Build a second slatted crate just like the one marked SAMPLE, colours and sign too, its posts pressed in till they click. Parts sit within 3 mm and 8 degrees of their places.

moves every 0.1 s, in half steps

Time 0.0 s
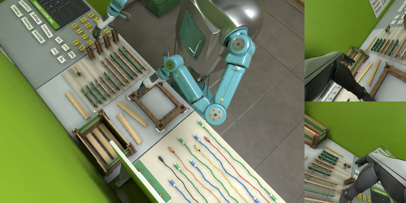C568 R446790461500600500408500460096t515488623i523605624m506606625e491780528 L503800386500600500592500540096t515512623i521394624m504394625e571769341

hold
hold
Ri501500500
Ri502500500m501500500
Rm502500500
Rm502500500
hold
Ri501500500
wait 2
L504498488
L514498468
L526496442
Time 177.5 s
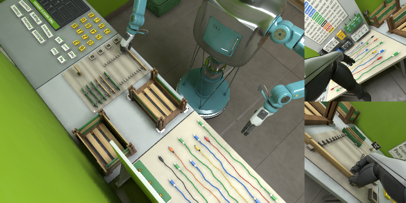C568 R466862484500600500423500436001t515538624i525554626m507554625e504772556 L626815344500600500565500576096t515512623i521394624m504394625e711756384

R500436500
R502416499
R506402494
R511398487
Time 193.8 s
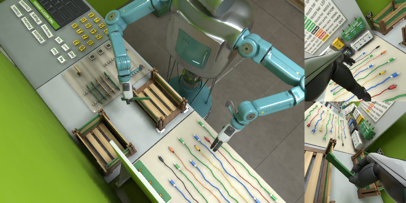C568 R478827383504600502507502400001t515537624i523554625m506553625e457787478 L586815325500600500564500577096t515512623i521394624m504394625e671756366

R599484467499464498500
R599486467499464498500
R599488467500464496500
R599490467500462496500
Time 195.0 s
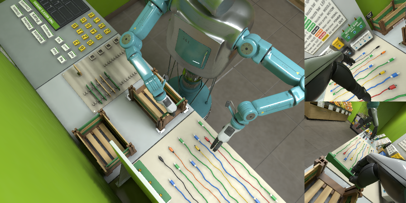C568 R528829367506600505565500424001t515537624i523554625m506553625e478788446 L586815325500600500564500577096t515512623i521394624m504394625e671756366

hold
R500500500
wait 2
R498506501496498500500
R499510503493496500500
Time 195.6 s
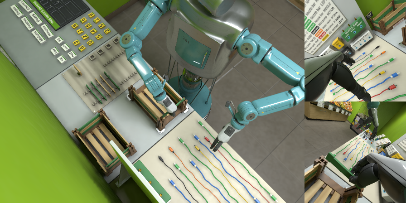C568 R528829367506600504566499424001t515537624i523554625m506553625e477789446 L586815325500600500564500577096t515512623i521394624m504394625e671756366

R498516501495496499500
R499516498
R498514497
R498510497
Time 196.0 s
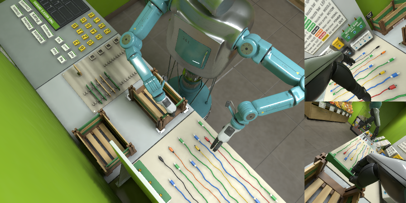C568 R528832367506600501567497426001t515537624i523554625m506553625e478791447 L586815325500600500564500577096t515512623i521394624m504394625e671756366

R500510500498500504500t500514496
R501510502494500506500
R501508502494500506500
R500504500
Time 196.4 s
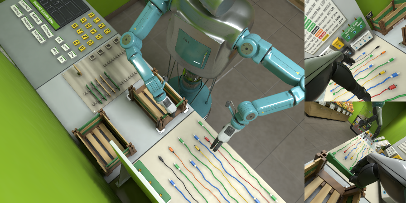C568 R528834367503600498567497426001t515538624i523554625m506553625e478792448 L586815325500600500564500577096t515512623i521394624m504394625e671756366

R500502500
hold
hold
hold
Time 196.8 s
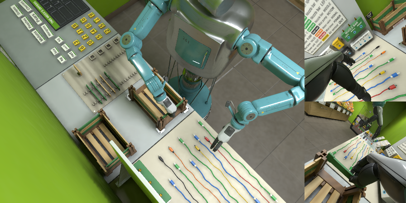C568 R528835367503600498567497426001t515538624i523554625m506553625e477792448 L586815325500600500564500577096t515512623i521394624m504394625e671756366

R500506500499500503500
R500512500499500505500
R501510502500500504500
R503506501
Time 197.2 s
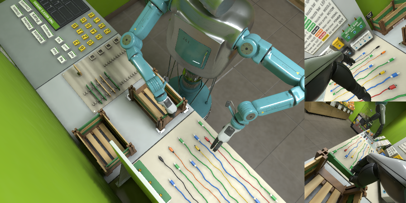C568 R528836367500600498567498426001t514538624i523554625m506553625e478792448 L586815325500600500564500577096t515512623i521394624m504394625e671756366

R503506501503500498500
R500508500504500495500
R496508498
R495510496500500500500
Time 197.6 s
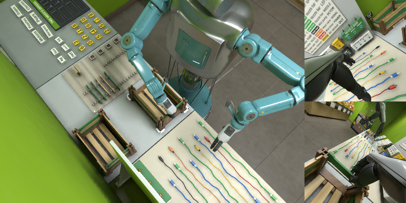C568 R528838367502600500567499426001t515538624i523554625m506553625e479793448 L586815325500600500564500577096t515512623i521394624m504394625e671756366

R496520498
R497534499498500501500
R498552501
R500564500498502501500
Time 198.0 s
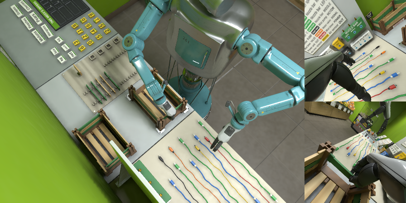C568 R527846367501600499567498426001t515538624i523554625m506553625e480796449 L586815325500600500564500577096t515512623i521394624m504394625e671756366

R500570500499502503500
R500564500499500503500e514518503
R500546500
R500528500t500510496i500495498m500494497
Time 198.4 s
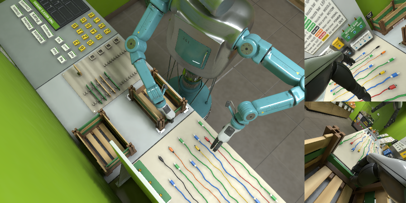C568 R528858367500600499567499426001t515538624i523554625m506553625e483800449 L586815325500600500564500577096t515512623i521394624m504394625e671756366

R500514500t500503499i500498499m500498499
Rt500499500i500501500m500501500
Rt500499500i499502500m500502500
Rt500499500i499502500m500502500
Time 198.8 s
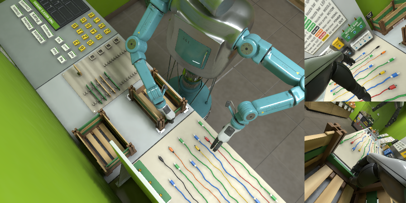C568 R528859367500600499567499425005t514536624i523556625m506555625e484801450 L586815325500600500564500577096t515512623i521394624m504394625e671756366

Rt500498500i500503500m500502500
Rt500496500i500504500m500504500
Rt500497500m500505500
Ri500503500
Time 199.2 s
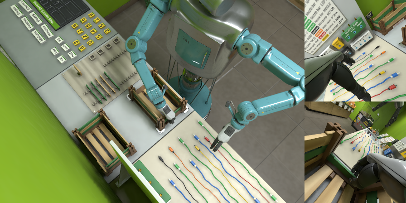C568 R527859367500600499567499425012t514532624i523559625m506560625e484801450 L586815325500600500564500577096t515512623i521394624m504394625e671756366

Rt501500500i501502500
hold
hold
R500480500m501501500
R498454501t500499500i500501500
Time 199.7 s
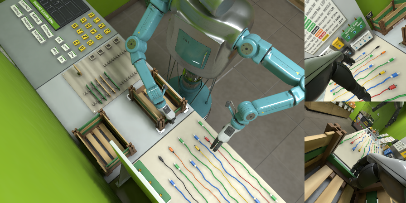C568 R527858367500600499567499425013t515532624i524561625m506561625e483800450 L586815325500600500564500577096t515512623i521394624m504394625e671756366

R490424503498504501500
R483408510500508500500
R462406523500516500500
R442414532499526498500
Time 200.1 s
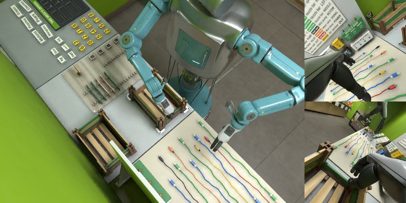C568 R523840369500600498562499421015t515532624i524562625m507562625e475794452 L586815325500600500564500577096t515512623i521394624m504394625e671756366

R427434541497534499500
R418452547498536501500
R415470549500538500500e451484569
R415480549499540498500
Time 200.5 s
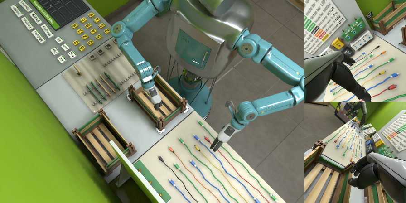C568 R506828378499600496539497408015t515531624i524562625m507562625e464791466 L586815325500600500564500577096t515512623i521394624m504394625e671756366

R415488549499538498500
R413496550500538500500
R413502550498538501500
R415506549498538501500
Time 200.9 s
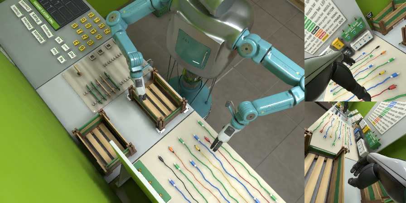C568 R488827389498600495511495401015t515531624i524562625m507562625e458790482 L586815325500600500564500577096t515512623i521394624m504394625e671756366

R415510549498540501500
R415514549500540500500
R415518549499538498500
R415522549498538501500
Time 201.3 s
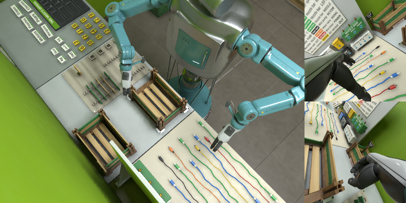C568 R470830399497600495482494402015t515531624i524562625m507562625e456789496 L586815325500600500564500577096t515512623i521394624m504394625e671756366

R415526549498540501500
R415528549498540501500e502490550
R415534549498538501500e502490546
R412538548498538501500
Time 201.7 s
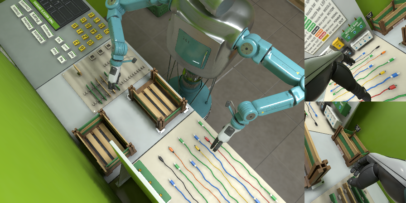C568 R451836409495600494455493411015t515531624i524562625m507562625e456787507 L586815325500600500564500577096t515512623i521394624m504394625e671756366

R415544549497538499500
R415548549497538499500
R420560546498536501500
R429568540498534501500
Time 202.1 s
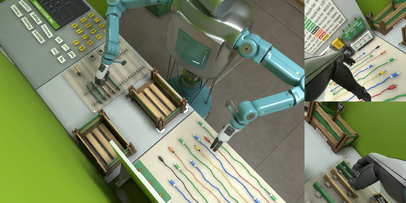C568 R433846420494600494432492427015t515531624i524562625m507562625e458789513 L586815325500600500564500577096t515512623i521394624m504394625e671756366

R453562526500524500500
R476548514500512500500
R491528505
R498512501
